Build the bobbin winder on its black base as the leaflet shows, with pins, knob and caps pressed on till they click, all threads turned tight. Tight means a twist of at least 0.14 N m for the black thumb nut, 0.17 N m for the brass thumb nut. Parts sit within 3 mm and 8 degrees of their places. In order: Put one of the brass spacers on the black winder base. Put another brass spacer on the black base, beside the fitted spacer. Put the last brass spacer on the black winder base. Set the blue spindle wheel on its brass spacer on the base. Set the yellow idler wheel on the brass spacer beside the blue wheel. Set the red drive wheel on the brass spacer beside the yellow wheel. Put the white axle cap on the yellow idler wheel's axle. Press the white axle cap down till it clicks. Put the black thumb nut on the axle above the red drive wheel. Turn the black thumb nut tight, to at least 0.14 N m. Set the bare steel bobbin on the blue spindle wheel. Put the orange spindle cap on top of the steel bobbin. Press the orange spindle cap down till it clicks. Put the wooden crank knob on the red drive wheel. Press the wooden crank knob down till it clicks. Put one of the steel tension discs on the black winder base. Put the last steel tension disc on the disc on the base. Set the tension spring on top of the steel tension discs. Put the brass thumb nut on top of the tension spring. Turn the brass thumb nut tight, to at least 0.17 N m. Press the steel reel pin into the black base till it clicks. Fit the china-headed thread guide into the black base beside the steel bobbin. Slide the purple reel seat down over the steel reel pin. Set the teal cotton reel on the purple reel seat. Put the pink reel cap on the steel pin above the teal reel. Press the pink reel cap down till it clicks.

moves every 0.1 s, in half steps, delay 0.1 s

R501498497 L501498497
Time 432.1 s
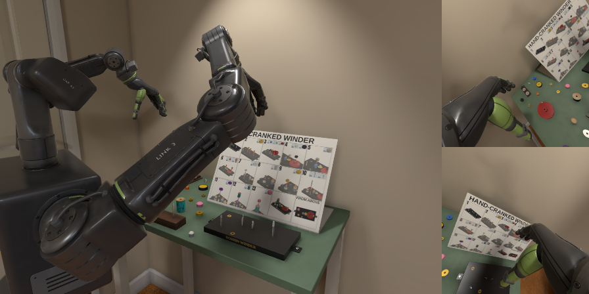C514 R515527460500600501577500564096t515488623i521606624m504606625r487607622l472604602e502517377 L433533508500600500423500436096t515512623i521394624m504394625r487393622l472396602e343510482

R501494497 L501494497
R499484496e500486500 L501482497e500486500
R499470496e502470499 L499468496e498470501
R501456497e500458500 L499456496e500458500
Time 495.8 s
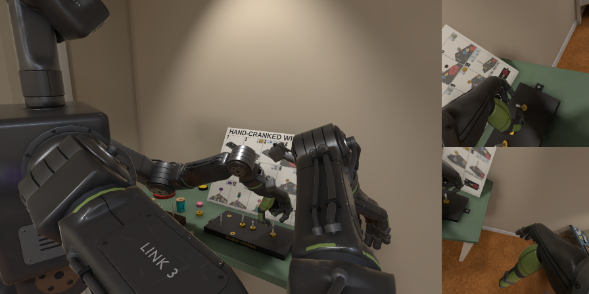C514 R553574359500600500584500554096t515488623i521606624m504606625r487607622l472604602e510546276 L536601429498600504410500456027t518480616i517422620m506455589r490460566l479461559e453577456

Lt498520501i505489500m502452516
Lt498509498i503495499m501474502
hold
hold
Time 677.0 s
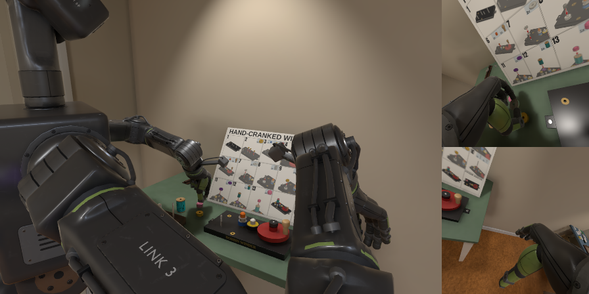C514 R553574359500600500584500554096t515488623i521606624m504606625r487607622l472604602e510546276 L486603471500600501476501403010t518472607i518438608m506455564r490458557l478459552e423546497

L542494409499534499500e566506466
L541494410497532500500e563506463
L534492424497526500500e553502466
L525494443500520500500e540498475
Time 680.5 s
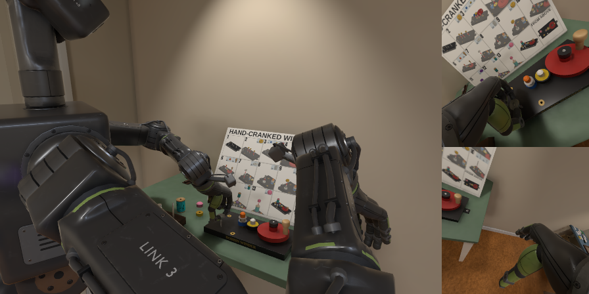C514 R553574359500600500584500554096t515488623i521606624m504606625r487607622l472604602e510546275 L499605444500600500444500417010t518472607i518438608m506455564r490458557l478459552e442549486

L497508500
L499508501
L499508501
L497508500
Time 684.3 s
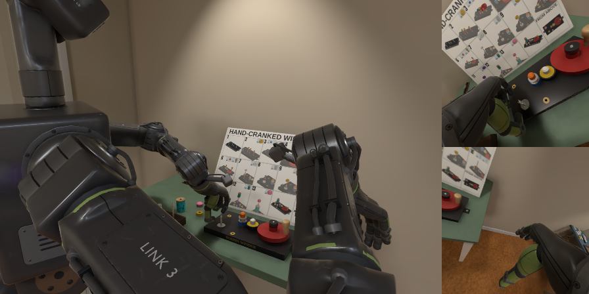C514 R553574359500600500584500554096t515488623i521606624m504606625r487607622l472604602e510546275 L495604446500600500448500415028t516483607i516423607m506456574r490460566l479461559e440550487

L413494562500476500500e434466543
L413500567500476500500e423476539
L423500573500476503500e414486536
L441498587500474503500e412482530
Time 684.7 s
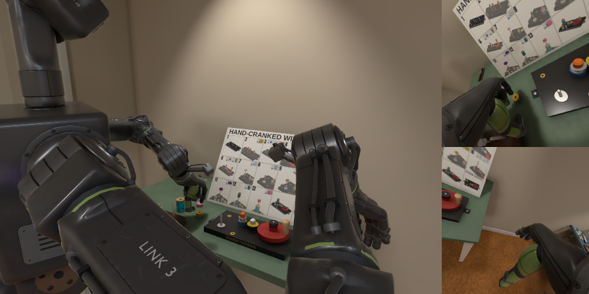C514 R553574359500600500584500554096t515488623i521606624m504606625r487607622l472604602e510546275 L477603460501600500463500407030t516484607i516422607m506456574r490460566l479461559e425545496

L456498598500474500500
L466498603500476500500
L467498604501476501500
L469498603501476501500
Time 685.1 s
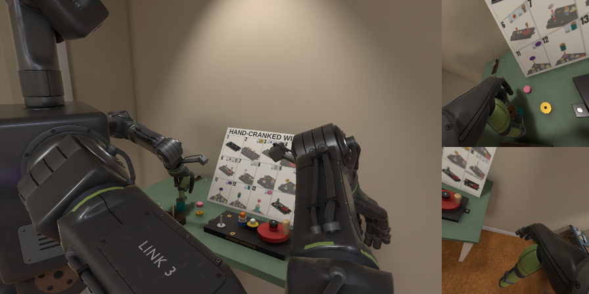C514 R553574359500600500584500554096t515488623i521606624m504606625r487607622l472604602e510546275 L468603481500600500481500402030t516484607i516422607m506456574r490460566l479461559e405542502

L469498603500476500500
L469498603501476499500e446486500
L471498603501476499500
L474498603501474499500
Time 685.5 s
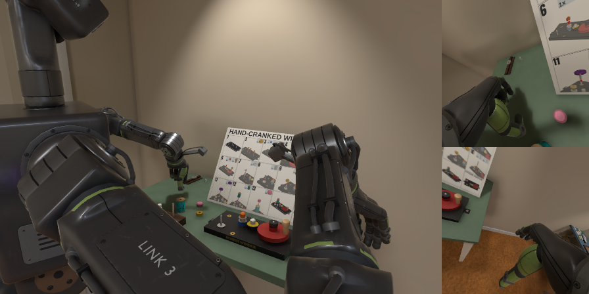C514 R553574359500600500584500554096t515488623i521606624m504606625r487607622l472604602e510546275 L462603504500600500499500400030t516484607i516422607m506456574r490460566l479461559e392539502

L485498604500474500500
L502498605501476501500
L515498604503476500500
L522496603501476499500
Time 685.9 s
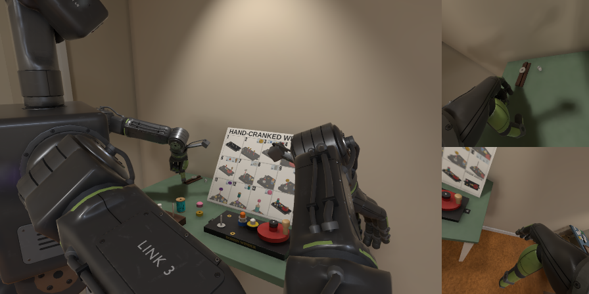C514 R553574359500600500584500554096t515488623i521606624m504606625r487607622l472604602e510546276 L461603527499600499518500402030t516484607i516422607m506456574r490460566l479461559e389538502

L522496603501476499500
L525498603503476500500
L520508589503480500500
L514526557501486499500
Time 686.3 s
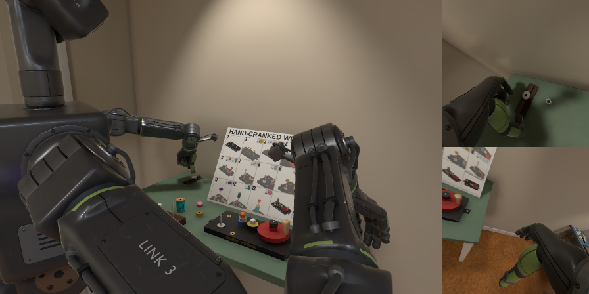C514 R553574359500600500584500554096t515488623i521606624m504606625r487607622l472604602e510546276 L466603549500600499536500407030t516484607i516422607m506456574r490460566l479461559e400540502

L507532529501492499500
L504518507
hold
hold
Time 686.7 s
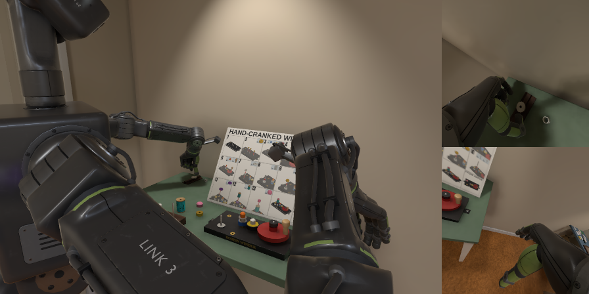C514 R553574359500600500584500554096t515488623i521606624m504606625r487607622l472604602e510545275 L467608555500600500540500408030t516484607i516422607m506456574r490460566l479461559e408543501

L499498499501500501500
hold
hold
hold
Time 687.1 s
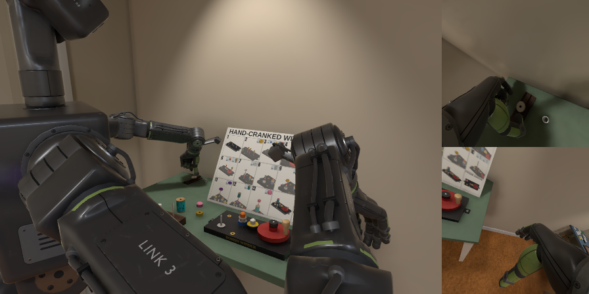C514 R553574359500600500584500554096t515488623i521606624m504606625r487607622l472604602e510545275 L467608555499600500540500408030t516484607i516422607m506456574r490460566l479461559e408543501

hold
L500496497
hold
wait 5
L499512499e504498499
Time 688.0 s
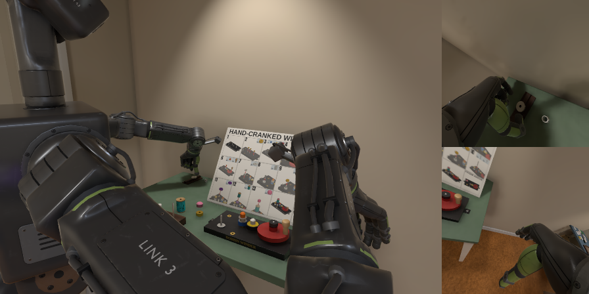C514 R553574359500600500584500554096t515488623i521606624m504606625r487607622l472604602e510545275 L467608555500600500540500408030t516484607i516422607m506456574r490460566l479461559e408543501

L499524499
L499528499
L499526499
L500514497
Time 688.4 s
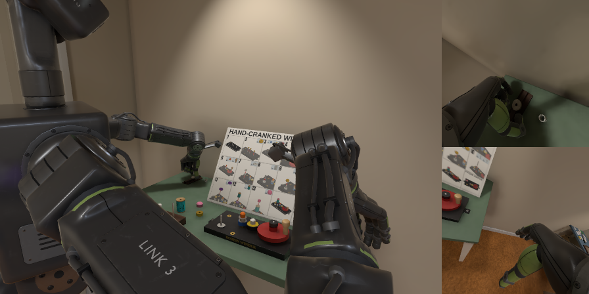C514 R553574359500600500584500554096t515488623i521606624m504606625r487607622l472604602e510545275 L467613555499600500540500408030t516484607i516422607m506456574r490460566l479461559e409544501

hold
L499498499
Lt500495499i500505500
hold
Lt500495500
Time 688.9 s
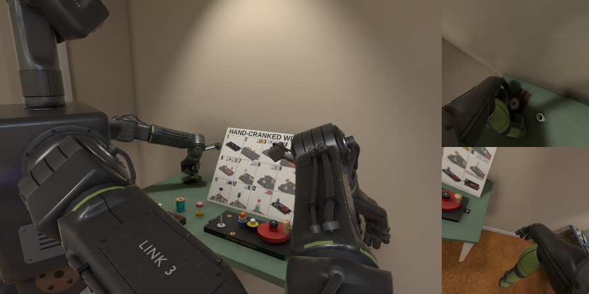C514 R553574359500600500584500554096t515488623i521606624m504606625r487607622l472604602e510545275 L468614555500600500540500408029t516483607i516423607m506456574r490460566l479461559e410545500

Lt501497500i501505500
Li501505500
Li501505500
Lt500499500i500505500
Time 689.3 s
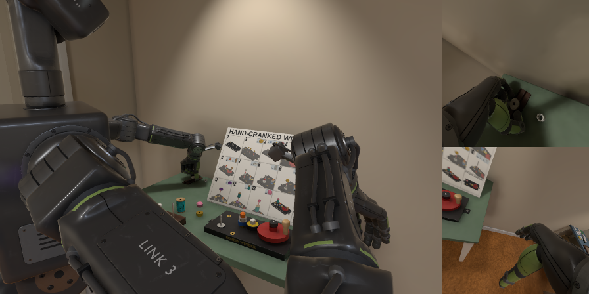C514 R553574359500600500584500554096t515488623i521606624m504606625r487607622l472604602e510545275 L467614555500600500540500408020t517478606i517430607m506456574r490460566l479461559e410545500

Lt500497500i500505500
Lt500496500i500505500
Lt500496500i500505500
Lt501496500i501505500
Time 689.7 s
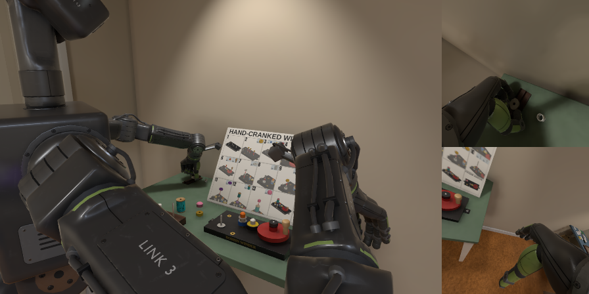C514 R553574359500600500584500554096t515488623i521606624m504606625r487607622l472604602e510545275 L467614555500600500540500408014t517475606i518435608m506456574r490460566l479461559e410545500

Li501505500
Lt500500499i500501499r500500499
Lt499498499i500503498m500500497r500500497l500500498
Ll501500497
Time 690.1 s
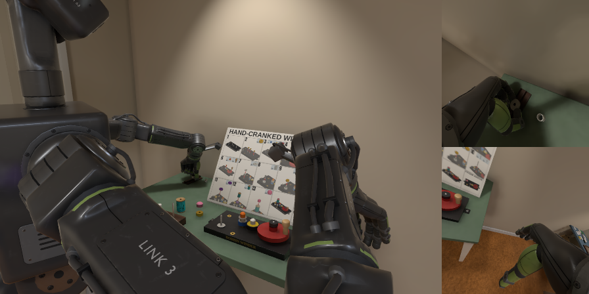C514 R553574359500600500584500554096t515488623i521606624m504606625r487607622l472604602e510545275 L467614555500600500540500408011t518473607i518438608m506456574r490460566l479461559e410545500

Lt500496499i501505498m500500497r500500497
Lm500500497r500500497l501499497
Lm500500497r500500497
Lm500500497r500500497l500500498
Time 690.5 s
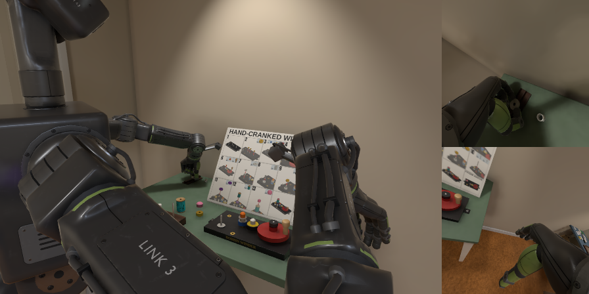C514 R553574359500600500584500554096t515488623i521606624m504606625r487607622l472604602e510545275 L467614555500600500540500408009t517471606i518438608m506456571r490460562l479461556e410545500

Lm500500497r500499497l500500498
hold
L499490499m500500497l500499498
L497474500
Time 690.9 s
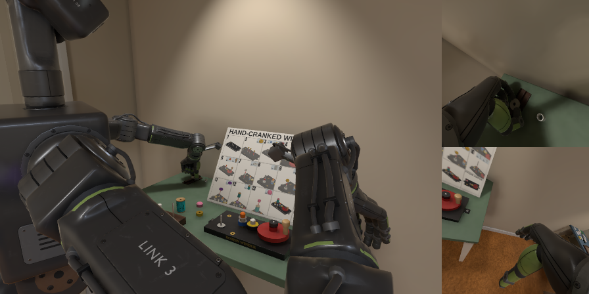C514 R553574359500600500584500554096t515488623i521606624m504606625r487607622l472604602e510545275 L468614555500600500540500408009t517471607i518438608m506456567r490459559l479460553e410545500

L487464485500506500500m500499498r500499499l500499499
L469464456499516499500
L455472428499524499500
L448484412500530500500
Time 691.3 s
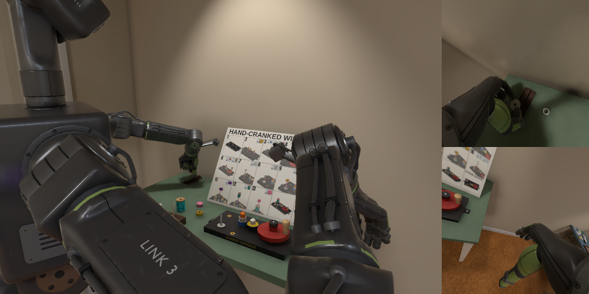C514 R553574359500600500584500554096t515488623i521606624m504606625r487607622l472604602e510545275 L465609551500600500535500406009t517471607i518439607m506456564r490459558l478459552e402542502

L466490402500534500500
L499492397497536500500e460486498
L527492395497536500500
L541492396499534501500
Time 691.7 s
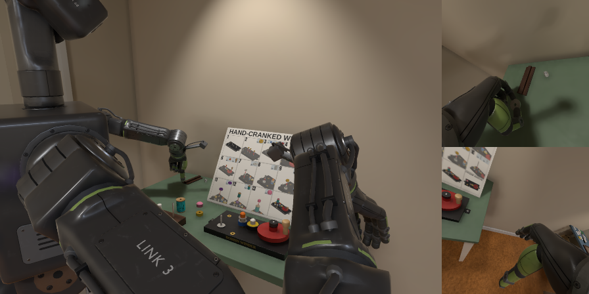C514 R553574359500600500584500554096t515488623i521606624m504606625r487607622l472604602e510546275 L458606531500600500512500401009t517471607i518439607m506455564r490458558l478459552e386539502

L547494396500534500500
L547492399500534500500
L545492401499534499500e544502501
L545492401499534499500
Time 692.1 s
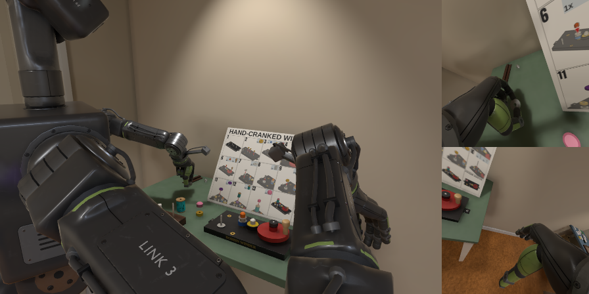C514 R553574359500600500584500554096t515488623i521606624m504606625r487607622l472604602e510546276 L468605509500600500486500401009t517471607i518439607m506455564r490458558l478459552e391540502

L547490399500534500500
L546492398499532501500
L545492401497532500500i500503499r499499500
L544492402499534499500e567506488
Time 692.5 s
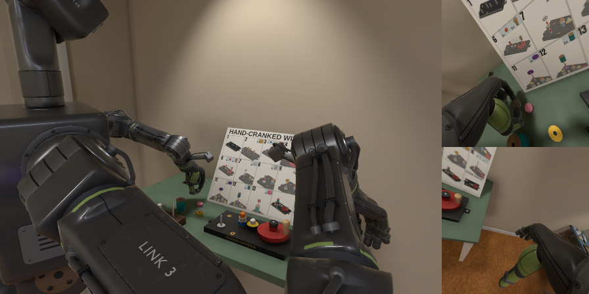C514 R553574359500600500584500554096t515488623i521606624m504606625r487607622l472604602e510546276 L478603487500600500462500408009t517471607i518439607m506455564r490458558l478459552e403542502

L544490402500534500500e572500487
L545490401500532500500e578502482
L545492401499532499500e577508475
L545492401499534499500e575508470
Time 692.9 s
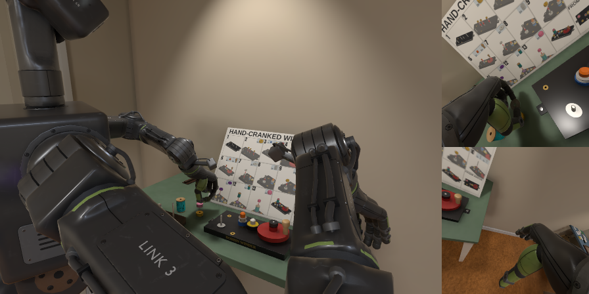C514 R553574359500600500584500554096t515488623i521606624m504606625r487607622l472604602e510546275 L489602465500600500440500420009t517471607i518439607m506455564r490458558l478459552e419543499

L541492410499530499500e570502470
L531494427500524500500
L520494453500516500500
L507496481499508499500
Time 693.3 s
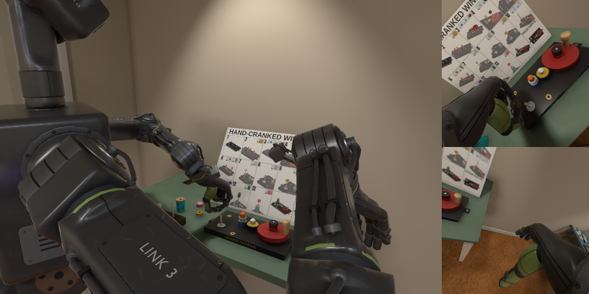C514 R553574359500600500584500554096t515488623i521606624m504606625r487607622l472604602e510546275 L498600446500600500424500435009t517471607i518439607m506455564r490458558l478459552e434544492

hold
hold
hold
hold
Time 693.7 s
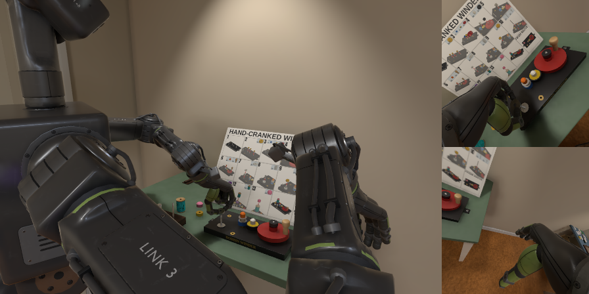C514 R553574359500600500584500554096t515488623i521606624m504606625r487607622l472604602e510546276 L499600444500600500422500438009t517471607i518439607m506455564r490458558l478459552e435544491

hold
hold
L497498503t500497497i501503500
hold
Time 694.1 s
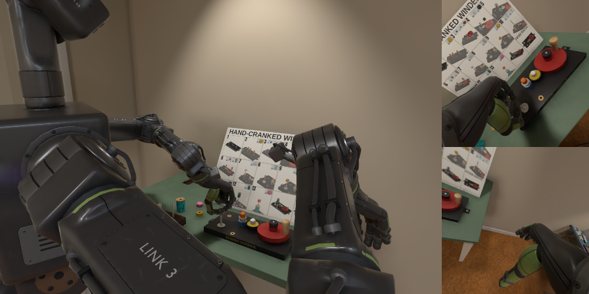C514 R553574359500600500584500554096t515488623i521606624m504606625r487607622l472604602e510546276 L499600443500600500422500437009t517471607i518439607m506455564r490458558l478459552e435544491

hold
hold
hold
hold
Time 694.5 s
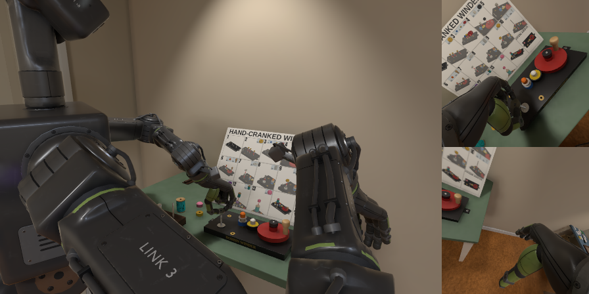C514 R553574359500600500584500554096t515488623i521606624m504606625r487607622l472604602e510546276 L499600444500600500422500437009t518470606i518438609m506455564r490458558l478459552e435544492

hold
L499498501493500507500
L499496501486500515500
L500496503485500516500
L499496501485500516500
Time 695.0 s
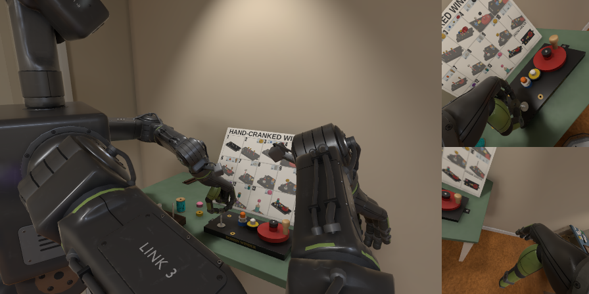C514 R553574359500600500584500554096t515488623i521606624m504606625r487607622l472604602e510546276 L499600444493600493422491438009t518470606i518438609m506455564r490458558l478459552e435544492

L499496501490500509500
hold
hold
hold
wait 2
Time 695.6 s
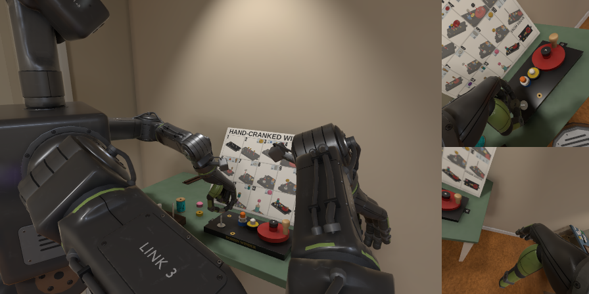C514 R553574359500600500584500554096t515488623i521606624m504606625r487607622l472604602e510546276 L499600444488598488423483439009t518470606i518438609m506455564r490458558l478459552e434543492

hold
L497502500
L497506500497500500500
L497508500496500498500
L497508503495500497500t500498498i500505497
L499510501495500497500
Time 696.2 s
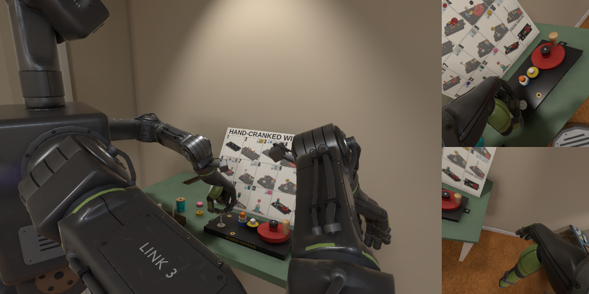C514 R553574359500600500584500554096t515488623i521606624m504606625r487607622l472604602e510546276 L499601443488598486423482439009t518470606i518438609m506455564r490458558l478459552e433544493

L499510501
L497508500
L497506500
L497504500
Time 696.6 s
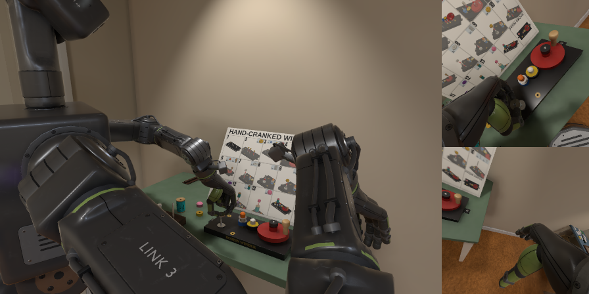C514 R553574359500600500584500554096t515488623i521606624m504606625r487607622l472604602e510546276 L499603443489598484423482439009t518471607i518438608m506455564r490458558l478459552e432546493

hold
hold
hold
L499500501499500501500
L499504501
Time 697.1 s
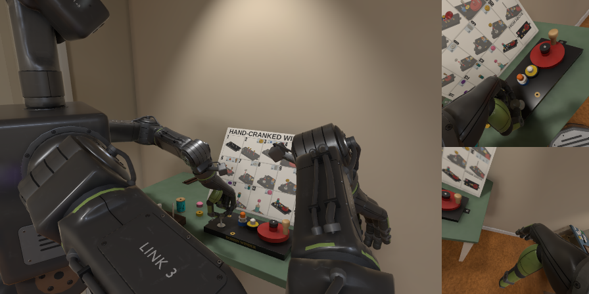C514 R553574359500600500584500554096t515488623i521606624m504606625r487607622l472604602e510546276 L499604443489598484423482439009t518471607i518438608m506455564r490458558l478459552e432546493

L497508500
L496510501
L496510501
L499508501
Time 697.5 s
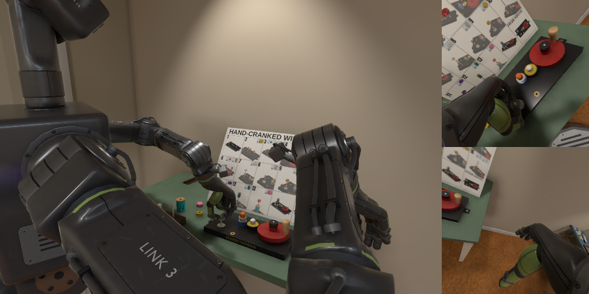C514 R553574359500600500584500554096t515488623i521606624m504606625r487607622l472604602e510546276 L499606443489598483423481439009t518471607i518438607m506455564r490458558l478459552e432547493

L497508500
L497508500e500500500
L497508500499500499500e500498500
L499510501
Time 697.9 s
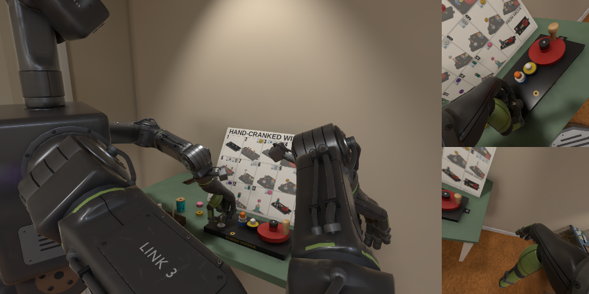C514 R553574359500600500584500554096t515488623i521606624m504606625r487607622l472604602e510546275 L499608443489598483423481439009t518471607i518438607m506455564r490458558l478459552e432548493

L497510503
L497508500
L497508500
L497510500
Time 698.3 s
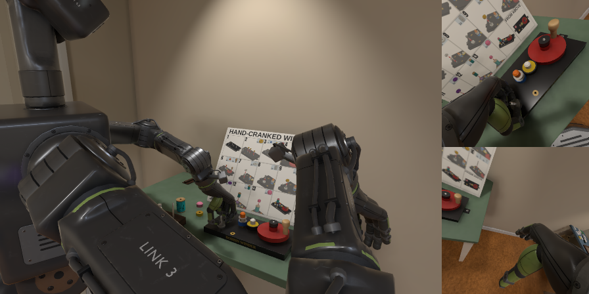C514 R553574359500600500584500554096t515488623i521606624m504606625r487607622l472604602e510546275 L499611443489598483423481439009t518471607i518438607m506455564r490458558l478459552e432549493

Lt499498498i501504500
L497496500
hold
hold
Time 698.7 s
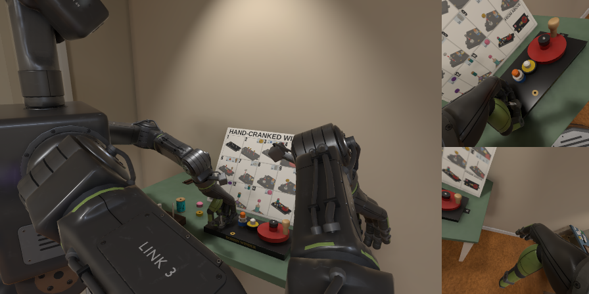C514 R553574359500600500584500554096t515488623i521606624m504606625r487607622l472604602e510546275 L499611443489598483423481439009t518471607i518439607m506455564r490458558l478459552e432549492

hold
hold
hold
L496500501t500498498i500502499
Lt500499500i500501500
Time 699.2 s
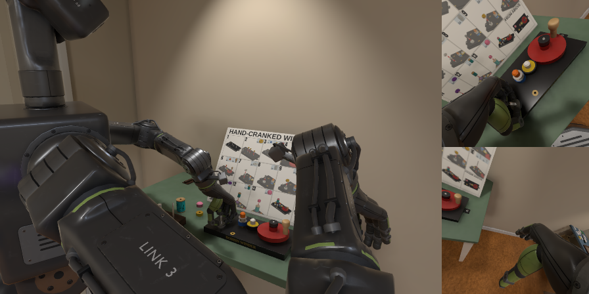C514 R553574359500600500584500554096t515488623i521606624m504606625r487607622l472604602e510546275 L499611443489598483423481439009t517471607i519438608m506455564r490458558l478459552e432549492

Lt500502500i500499500
Lt500504501i500496500
Lt499507500i499492500m500500501r500500501l500500501
Lt499504499i498491500m500501505r500502503l500501504
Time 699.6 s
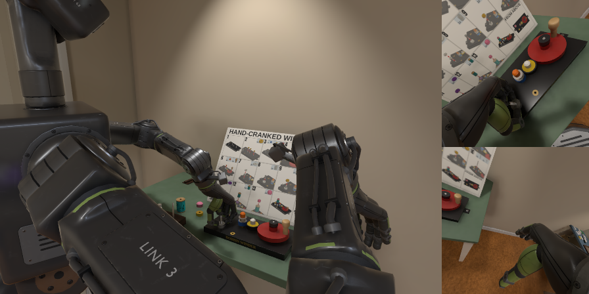C514 R553574359500600500584500554096t515488623i521606624m504606625r487607622l472604602e510546275 L499611444489598483423481439013t517473607i518436607m506455564r490458558l478459552e431549492

Li499495500m500500506r500502504l500501503
Lm500500506r500501503l500500503
Lm500500505r500500502l500500503
Lm500501504r500500502l500500502
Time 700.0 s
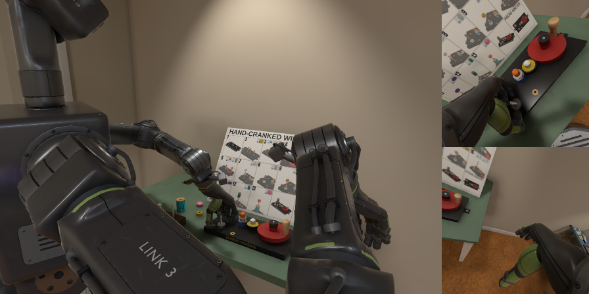C514 R553574359500600500584500554096t515488623i521606624m504606625r487607622l472604602e510546275 L498611443489598483423481439019t517477606i517430607m506456571r490459562l478460556e431549492

Li499499500r500500502
Lr500500502l501500501
Li499500500r500500502
L497494500r500500502
L497480500l500501501
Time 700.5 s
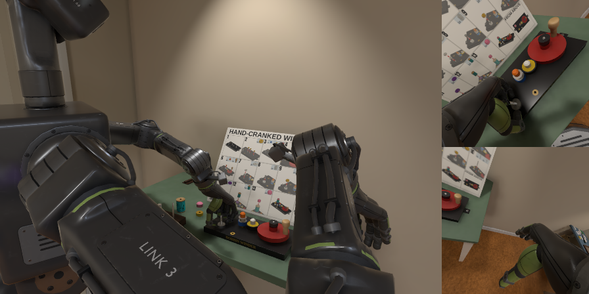C514 R553574359500600500584500554096t515488623i521606624m504606625r487607622l472604602e510546275 L499611443489598483423481439019t517477606i517429607m506457574r490460565l478460558e431549492

L493468504501500499500t500497500i500502500r500500501
L475460517504502496500m500500499r501500500l501501500
L453464531510504494500m500500501r500500501l501500501
L431478546515504490500i500502500m500500499r500500499l501500500
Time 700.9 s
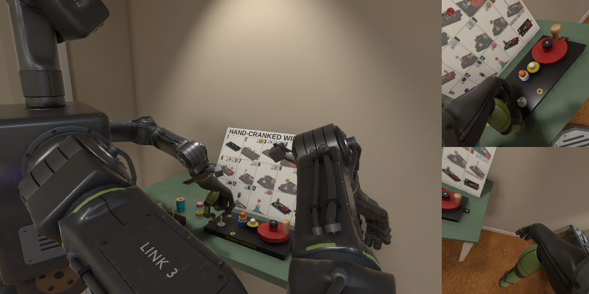C514 R553574359500600500584500554096t515488623i521606624m504606625r487607622l472604602e510546275 L495604446491599485422484440016t517474606i517431607m506457574r490460566l479461559e429546494

L420492558518506490500t501499500i500501500m500500501r500500501l500500501e412484530
L422498566518506490500i500502500m500500499r500500499l500500499e399482528
L435500574516506494500t500501500i500500501m500500501r500500501l500500501
L453500585511506498500t500499499i500503499m500500499r500500499l500500499
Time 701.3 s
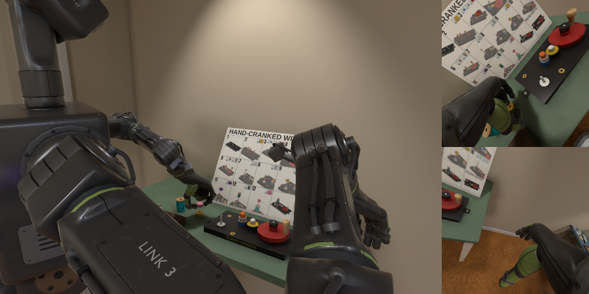C514 R553574359500600500584500554096t515488623i521606624m504606625r487607622l472604602e510546275 L480603459498600498419498442013t517473606i517432607m506457574r490460566l479461559e411543501

L472500595510506502500t500501500i500501500m500500501r500500501l500500501
L480498601508504503500t500497500i500503499m500500499r500500499l500500499
L481498600507504505500t500500501i500500501m500500501r500500501l500500501
L482498600507504505500t500498499i500502499m500500499r500500499l500500499
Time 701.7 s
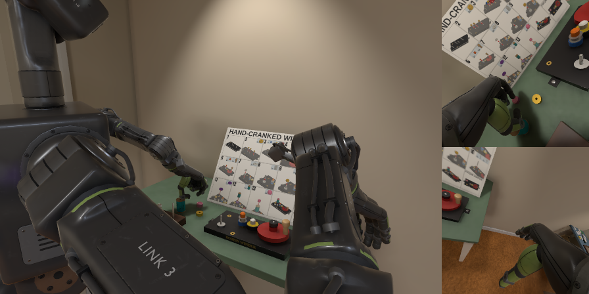C514 R553574359500600500584500554096t515488623i521606624m504606625r487607622l472604602e510546276 L474603480497600505417500445012t517472606i517434607m506457574r490460566l478461559e391540502

L483498598507506505500t500501500i500499500m500500501r500500501l501500500
L483498598508506503500e462484494
L486498598508504503500t500501501i500499501
L494498599508504503500
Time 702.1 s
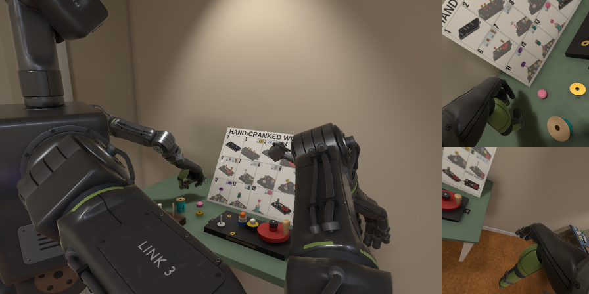C514 R553574359500600500584500554096t515488623i521606624m504606625r487607622l472604602e510546276 L470603502493599511414500448012t517473606i518434607m506457574r490460566l479461559e380536501

L504498598507506505500
L517498597507506505500
L528498595507506502500
L531498595508504503500
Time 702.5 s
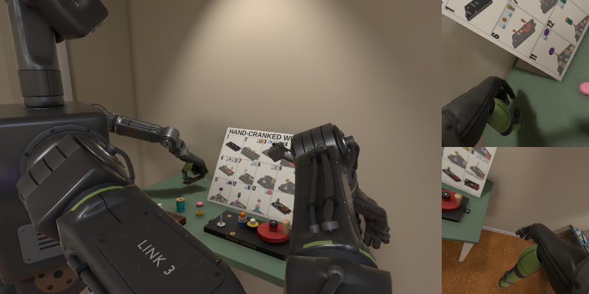C514 R553574359500600500584500554096t515488623i521606624m504606625r487607622l472604602e510545275 L472603524491598516412499452012t517473607i518434608m506457574r490460567l479461559e380536501

L530498594508504503500e549498507
L530504591508506503500e556498506
L526512581508504500500
L517530552506502500500
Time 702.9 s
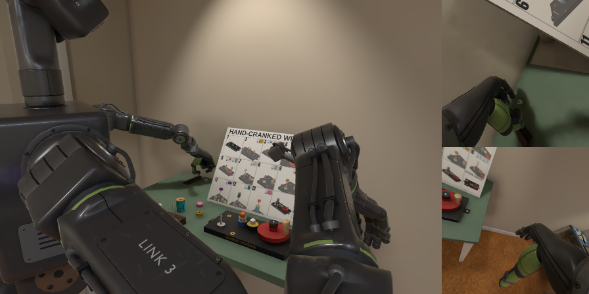C514 R553574359500600500584500554096t515488623i521606624m504606625r487607622l472604602e510545275 L479604544489597521411499455012t517473607i518434608m506457574r490460567l479461559e391536502

L507538523504502502500
L500524506
L497506500
hold
